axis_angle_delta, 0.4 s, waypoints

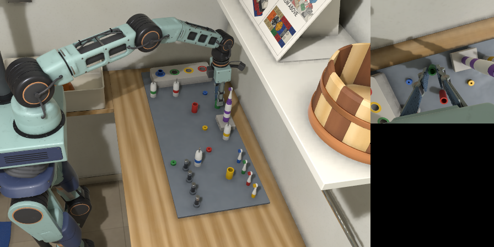R 691 250 57, 8 0 -100, 0 -100 0, 24. Base. Camera 204 -951 1132, 20 69 -69, 97 -22 6

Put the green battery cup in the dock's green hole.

position: -0.7 1.0 2.0; gripper: 1.8
base: 0.0 0.0 0.0
